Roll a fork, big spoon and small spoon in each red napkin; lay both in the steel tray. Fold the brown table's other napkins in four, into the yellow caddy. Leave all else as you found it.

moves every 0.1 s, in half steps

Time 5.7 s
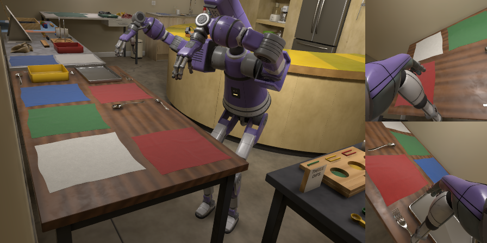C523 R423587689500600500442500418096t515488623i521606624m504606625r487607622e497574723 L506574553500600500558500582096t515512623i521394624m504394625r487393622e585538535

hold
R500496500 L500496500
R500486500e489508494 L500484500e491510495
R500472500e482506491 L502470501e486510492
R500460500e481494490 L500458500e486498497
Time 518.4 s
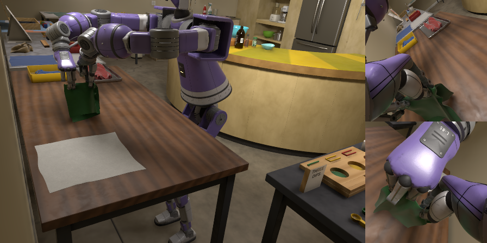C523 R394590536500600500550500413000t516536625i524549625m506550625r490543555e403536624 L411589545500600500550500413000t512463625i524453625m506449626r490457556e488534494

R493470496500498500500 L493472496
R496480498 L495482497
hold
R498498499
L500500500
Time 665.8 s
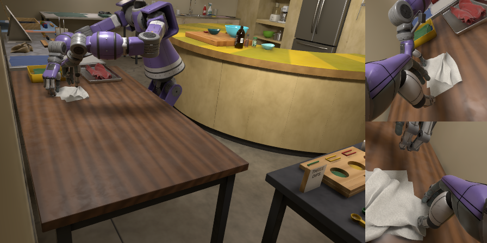C523 R350622600502600500493500400032t515523624i524570625m506570625r490540566e360567697 L381603580500600500573500431036t515479624i524427625m507428626r490460566e466552581

hold
hold
R500504500
R500506500
R500508500
L501500498
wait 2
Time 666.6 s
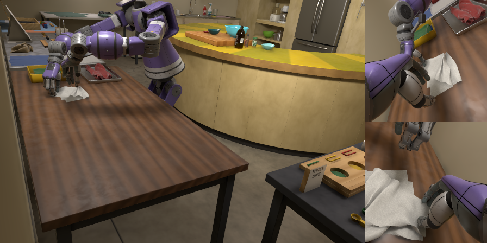C523 R350622600502600500493500400032t515523624i524570625m506570625r490540566e360567697 L381603580500600500573500431036t515479624i524427625m507428626r490460566e466552581

hold
Ri500501500
Rt500501501
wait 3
Rt500505500i500497500m500498501
R500508500t500507499i500495500m500496500
R500506500t500507499i500495500m500495500
Rt500507499i500495500m500495500
Ri500495500m500495500
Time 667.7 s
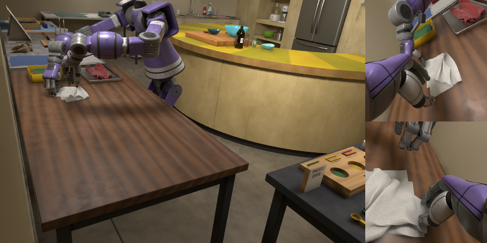C523 R350622600502600500493500400021t515529624i524565625m506565625r490540566e360567697 L381603580500600500573500431036t515479624i524427625m507428626r490460566e466552581

R500506500i500495500m500495500
Rt500504500i500495500m500495500
Ri500495500m500495500
R500508500t500504500i500495500m500495500
Rt501505500i500494500m500495500
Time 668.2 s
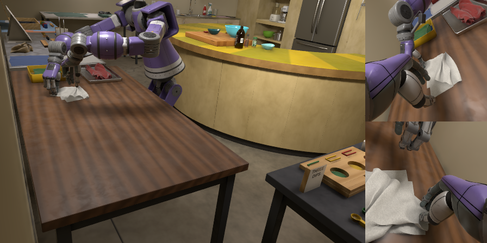C523 R350622600502600500493500400010t514532624i524557626m506557625r490540566e360567697 L381602580500600500573500431036t515479624i524427625m507428626r490460566e466552581

Ri500494500m500495500
Rt500506500i500494500m500495500
R500506500t500506500i500494499m500495500
Rt500506500i500494499m500495500
Rt501504499i499497499m500498499
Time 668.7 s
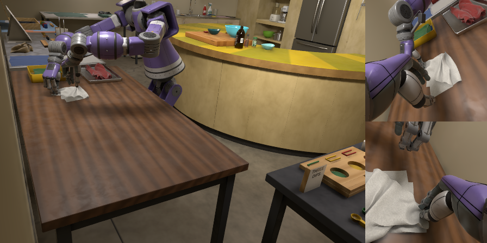C523 R350622600502600500493500400000t515536626i525550626m506551626r490540566e360567697 L381603580500600500573500431036t515479624i524427625m507428626r490460566e466552581

Rt501510497i498495498m500495498r500500498
R499508502t501516495i497493497m499493496r500500497
Rt502517494i498493497m499492496r500500497
Rt502517495r500500497
Rr500500497
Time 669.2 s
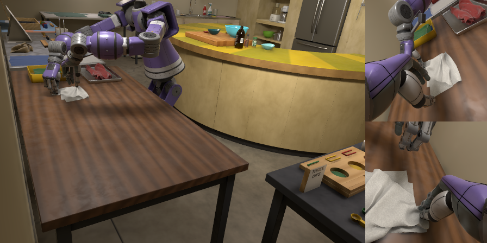C523 R350622599502600500493500400000t514536625i524547625m507550626r490540563e360567697 L381602580500600500573500431036t515479624i524427625m507428626r490460566e466552581

Rr500500497
Rr500500497
Rr500501497
Rr500501497
hold
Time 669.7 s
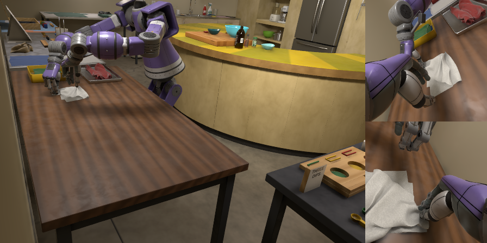C523 R350622600502600500493500400000t515536625i524547625m507550626r490541558e360567697 L381602580500600500573500431036t515479624i524427625m507428626r490460566e466552581

Rr500501498
hold
Rr500501499
Rr500501499
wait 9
R499498502
R500488504
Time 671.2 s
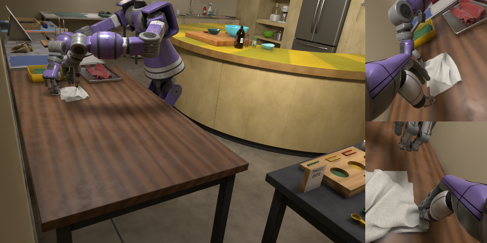C523 R350622600502600500493500400000t514536626i524547625m507550626r490543555e360567697 L381603580500600500573500431036t515479624i524427625m507428626r490460566e466552581

R501476507
R501468512
R500468513501502498500
R499468515500504496500
R499470515500506496500
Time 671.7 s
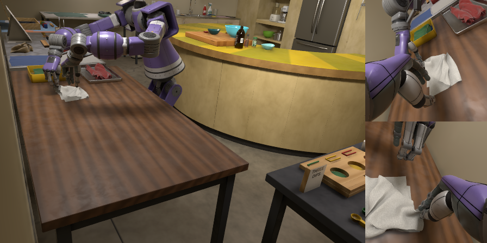C523 R350613603504600500491500400000t514536626i524547624m507550626r490543555e356565701 L381602580500600500573500431036t515479624i524427625m507428626r490460566e466552581

R499470520
R499478515499504497500
R499486511
R500494504
hold
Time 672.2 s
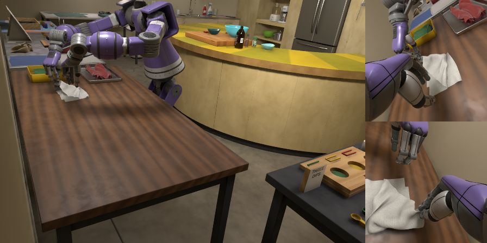C523 R350609606505600499489500401000t514536626i524547624m507550626r490543555e353564705 L381603580500600500573500431036t515479624i524427625m507428626r490460566e466552581

R500500500
hold
L499502502500502500500t500497500i500502500m500503499
L495506502500508500500t500498500i500500501m500502499
L487514502500516500500t500493499i500502500m500504499r500500498
L480522503500526500500t500498500i500503500m500501500r500501500
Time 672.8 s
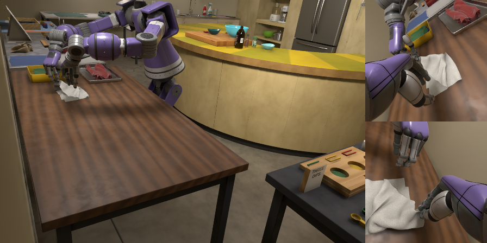C523 R350609606505600499489500401000t514536626i524547624m507550626r490543555e353564705 L379605580500600500566500425029t515474624i524429625m507431625r490460565e463553582

L477528506499530497500t500497499i500502499m500501500r500500499
L476532507498532499500t500501501i500502500m500500501r500500501
L478534507500532500500t500498500m500501500
L482536508500532500500t500494499i500503500m499503499r500499498
L483538511500530500500t500501500i500500501m499500500r500500501
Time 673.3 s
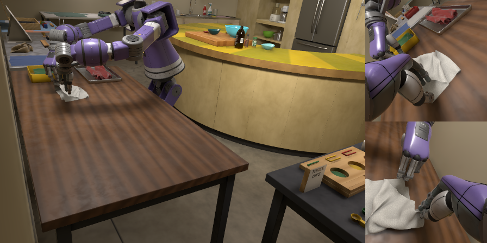C523 R350609606505600499489500401000t514536626i524547624m507550626r490543555e353564705 L374614582500600501541500409023t516471624i524432625m506433624r490459565e448558585

L483540511498528499500i500499500r500500501
L484540512498526499500m500498501
L487534511500520500500
L492522507500512500500
L496512503
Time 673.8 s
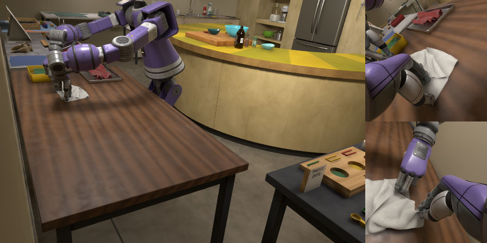C523 R350609606505600499489500401000t514536626i524547624m507550626r490543555e353564705 L370622585500600501524501403029t515475624i524431625m506431625r490460566e436561591

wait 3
L500504500
Lm501499500
L500504500
L500506500
hold
Lm500499501
hold
Li500500501
L501506498
Lt499501500
Li500499500m500498501
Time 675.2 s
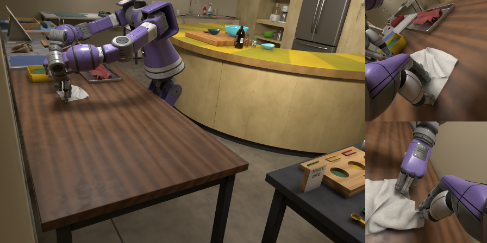C523 R350609606505600499489500401000t514536626i524547624m507550626r490543555e353564705 L370622585500600501524501403029t515475624i524432626m506431625r490460566e436561591

hold
Lt500497500i500504500m500502501
L501506498502502501500t500495500i500505500m500505500
L501506498504502502500i500506500
Lt500496500i500506500m500505500
Lt500496500i500506500m500505500
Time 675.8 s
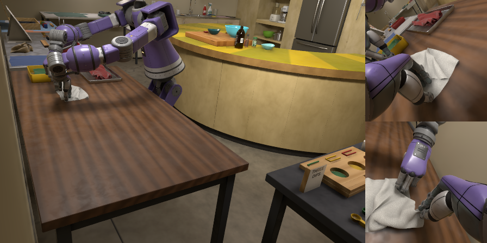C523 R350609606505600499489500401000t514536626i524547624m507550626r490543555e353564705 L370622585499600503523503403018t515470624i524438626m506437625r490460566e435561592

Lt500496500i500507499m500505500
Lt500496500i500507499m500505500
Lt500496500i500506500m500505500
Lt500495500i500505500m500505500
Lt500495500i500505500m500505500
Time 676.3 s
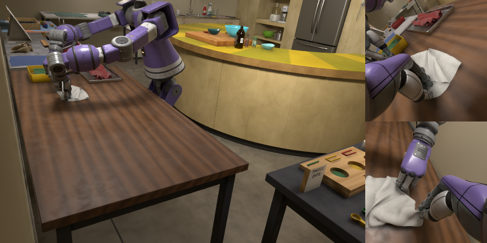C523 R350609606505600499489500401000t514536626i524547624m507550626r490543555e353564705 L370622585499600503523503403006t515466625i524446626m507445625r490460566e435561592

L501508498501500498500t500494500i500506499m500505500
Lt500493500i499506499m500505500
Lt500492500i499506499m500506500
L502506501t500495498i499502499m500502499
Lt501489497i499504499m499505498r500500499
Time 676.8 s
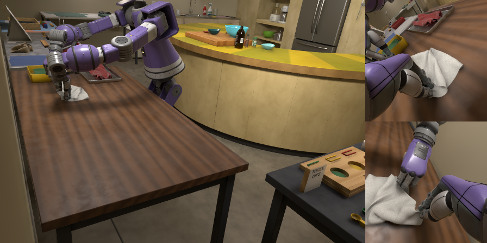C523 R350609606505600499489500401000t514536626i524547625m507550626r490543555e353564705 L370622585499600503523503403000t515463626i524451625m507449626r490460566e435561592

Lt501485495i498506498m499506497r500500497
Lt501484495i498507498m499507497
Lr500500497
Lr500500497
hold
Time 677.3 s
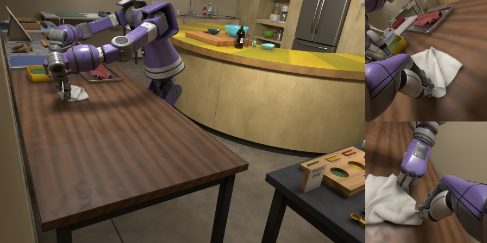C523 R350609606505600499489500401000t514536626i524547625m507550626r490543555e353564705 L370622585500600503523503403000t514461625i524452625m506451625r490460562e435561592

L500506500r500500497
hold
Lr500499497
Lr500499497
hold
L500504500r500499498
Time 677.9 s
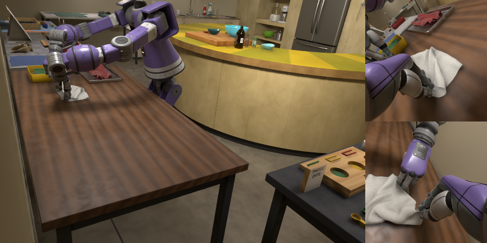C523 R350609606505600499489500401000t514536626i524547625m507550626r490543555e353564705 L370622585500600503523503403000t514461625i524452625m506451625r490459557e435561592

L500498500
L502488501498500499500t502485495r500498499
L502476501497498501500
L504468502497496501500
L507466499498492499500
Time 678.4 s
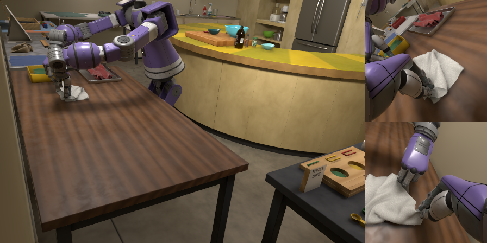C523 R350609606505600499489500401000t514536626i524547625m507550626r490543555e353564705 L371618585499600501524501403000t514461625i524452625m506451626r490456555e438560590

L511470497498490499500
L510478499
L507484499500496500500
hold
hold
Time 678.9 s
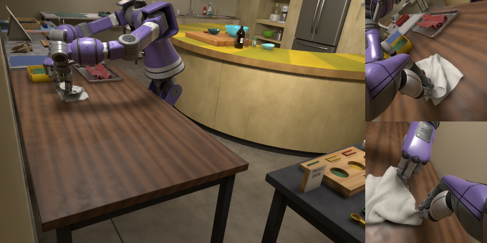C523 R350609606505600499489500401000t514536626i524547625m507550626r490543555e353564705 L373612584500600500530500404000t514461625i524452625m506451625r490456555e443558587

hold
hold
R500492504500504500500 L502490496500492500500
R501482510500508500500 L506480494500484500500
R501474514500512500500 L510470494500476500500
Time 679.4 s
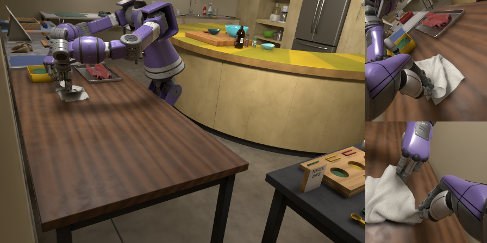C523 R350606607505600499485500401000t514536626i524547625m507550626r490543555e352563706 L373609584500600500537500407000t514461625i524452625m506451625r490456555e446557586

R502470517502514501500 L510464494500472500500
R499466518502514501500 L509460491500470500500
R500468516500514500500 L508462493502470501500
R499468515500514500500e486482513 L506464492502470501500
R499466515502514501500 L506462492500470500500e535478489
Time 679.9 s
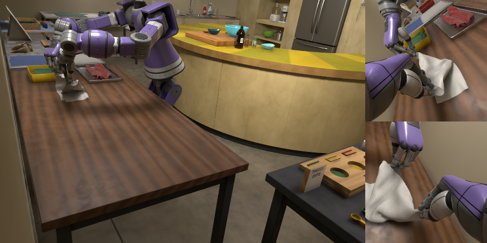C523 R350597612504600499472500404000t514536626i524547625m507550626r490543555e349560710 L376599582500600500562500421000t515460625i524452625m506451625r490456555e456554583

R500466513502514501500 L506462492500470500500
R497464514501516503500 L507462490500470500500
R496470512502514501500 L505466491500470500500
R494466511502514501500 L503462490502470501500
R497466510502514501500 L503464490502470501500
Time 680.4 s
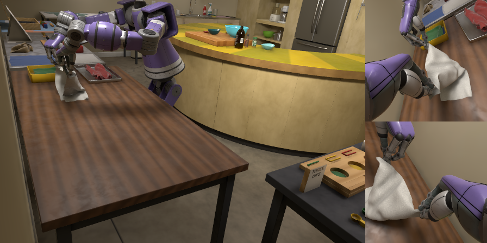C523 R349588615502600499458500409000t514536626i524547625m507550626r490543555e347555711 L377589579500600500582500442000t515460625i524452625m506451625r490456555e465549581

R497468510502514501500 L503466490500470500500
R497468510501514503500 L503466490500470500500
R495468509501516503500 L501466489500470500500
R495466509502516501500 L501464489500470500500
R495466509502514501500 L501462489500470500500
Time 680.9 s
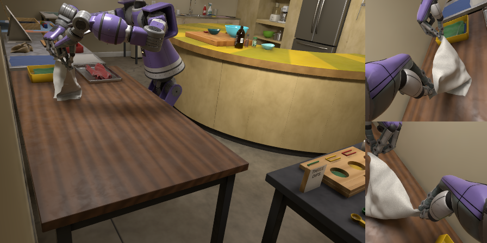C523 R347579618501600500446500416000t514536626i524547625m507550626r490543555e346551711 L378579576500600500594500467000t515460625i525451625m506451625r490456555e470545580

R496464507502514501500 L499462490500470500500
R496462507502514501500 L499460490500470500500
R496460507501516503500 L498460492500470500500
R496458507499516502500 L498458492499470502500e505478498
R495454504500518500500 L496454491500470500500
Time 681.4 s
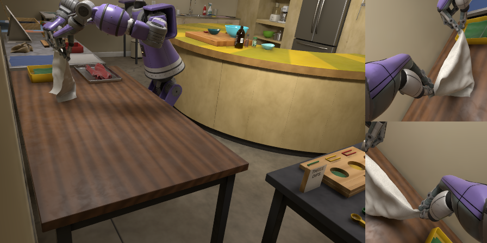C523 R346568620500600500434500424000t514536626i524547625m507550626r490543555e346545709 L377568574500600500600500496000t516459625i525451625m506452625r490456556e472541580

R494454503500518500500e502464488 L496452491500470500500
R493448501500518500500 L494448490500470500500
R492448502502518501500 L491448491500470500500
R490444501502520501500 L490446490498470499500
R491448500500518500500e509454484 L491448491498472499500
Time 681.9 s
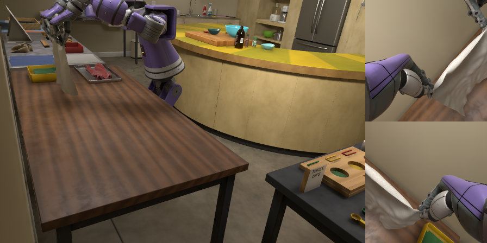C523 R344554620500600500422500437000t514536626i524547625m507550626r490543555e348535705 L375554571500600500597500524000t516458625i524452625m506452625r490456555e468535580

R494456499500514500500e506454492 L493456492500478500500
R496472500500508500500e505466496 L496472495500484500500
R497486501500504500500e502482501 L496486498
hold
R500500500 L501500498
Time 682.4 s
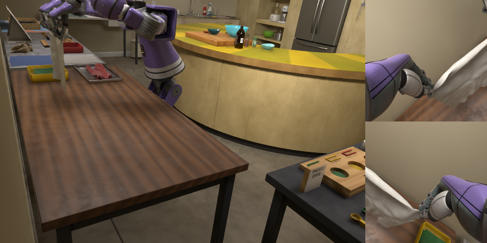C523 R343549620500600500419500442000t514536626i524547625m507550626r490543555e349528704 L374549570500600500594500533000t516458625i524452625m506452625r490456555e464533580

hold
hold
hold
hold
hold
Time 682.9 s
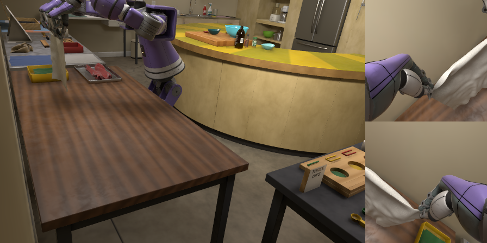C523 R343549620500600500419500442000t514536626i524547625m507550626r490543555e349528704 L374549570500600500594500533000t516458625i525452625m506452625r490456556e464533580

hold
hold
hold
hold
hold
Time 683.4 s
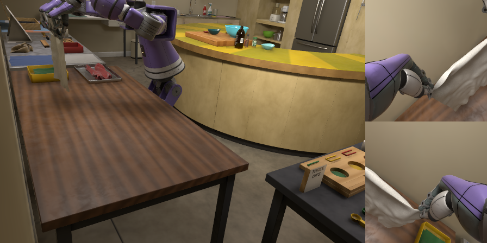C523 R343549620500600500419500442000t514536626i524547625m507550626r490543555e349528704 L374549570500600500594500533000t516458625i525452625m506452625r490456555e464533580

hold
hold
hold
hold
hold
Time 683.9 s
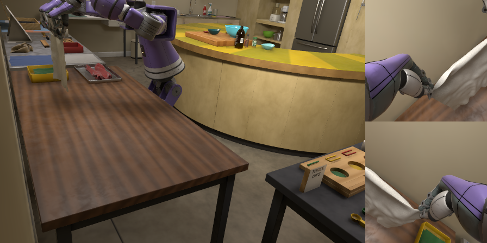C523 R343549620500600500419500442000t514536626i524547625m507550626r490543555e349528704 L374549570500600500594500533000t516458625i525452625m506452625r490456555e464533580

hold
hold
hold
hold
hold
hold
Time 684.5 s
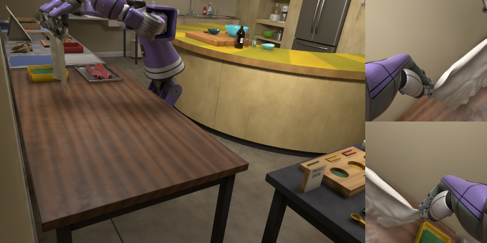C523 R343549620500600500419500442000t514536626i524547625m507550626r490543555e349528704 L374549570500600500594500533000t516458625i525452625m506452625r490456555e464533580

R484508491 L486508492500498500500
R472518485 L473518483500496500500
R467530485 L467530480500496500500
R473538488 L475538482500496500500
R490542497 L492544494
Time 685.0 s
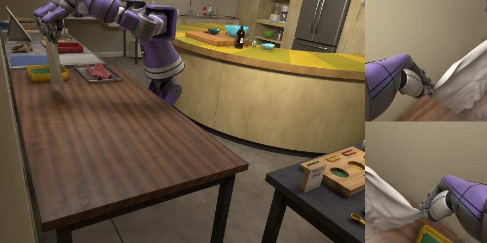C523 R337555617500600501419501442000t514536626i524547625m507550626r490543555e349531703 L368554567500600500593500536000t516458625i525452625m506452625r490456555e460535580

R509548505 L509548505
R520548513 L521548511
R525544516 L525544516
R531540519e492520519 L531540519e544506499
R536536522 L536536522
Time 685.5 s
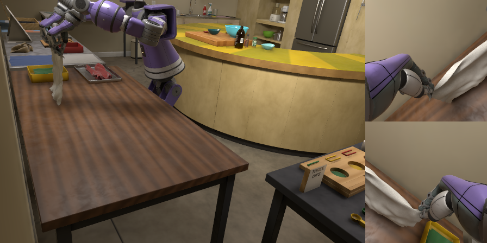C523 R343567620500600500419500442000t514536626i524547625m507550626r490543555e347538706 L373567570500600500593500536000t516458625i525452625m506452625r490456556e468539580

R539534525 L540534524
R539536525 L541536525
R538534523 L538534523
R536534522 L537534520
R538534523 L538534523
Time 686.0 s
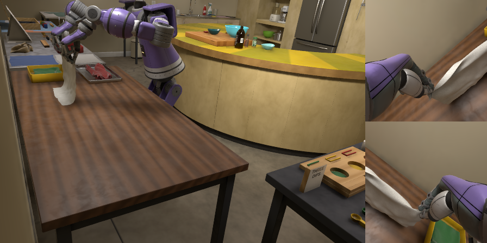C523 R353576627500600500419500442000t514536626i524547625m507550626r490543555e346545710 L384576576500600500593500536000t516458625i525452625m506452625r490456555e481540581

R538534523 L538534523
R538534523 L538534523
R537536524e501516507 L538536523
R537536524 L538536523
R536534522 L537534520
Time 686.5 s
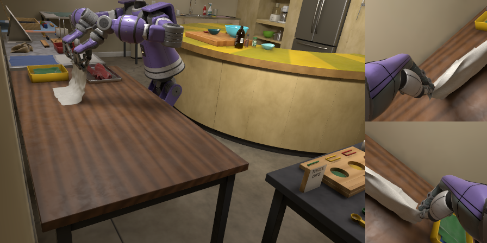C523 R363586633500600500419500442000t514536626i524547625m507550626r490543555e346551712 L394586582500600500593500536000t516458625i525452625m506452625r490456555e492540584

R536536522 L537536520
R534534521 L534536521
R525526516 L525526516
R517518511 L518516509
R509510505 L509510505
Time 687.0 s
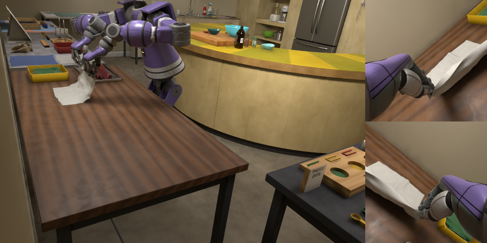C523 R370593638500600500419500442000t514536626i524547625m507550626r490543555e347556713 L402593587500600500593500536000t516458625i525452625m506452625r490456555e500539586

hold
R500500500
hold
R500502500 L500500500
R497512501 L497512501
R496522503 L496524500
